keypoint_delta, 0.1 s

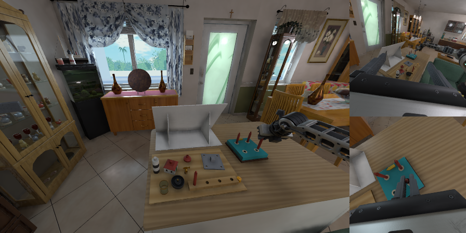R 457 371 494, 14 79 60, 98 0 -22, 10. L -308 95 178, 82 7 57, 56 6 -82, 110. Base. Camera 494, 0 45 89, 100 0 0

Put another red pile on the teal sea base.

R500500500509500498490500502 B500500500
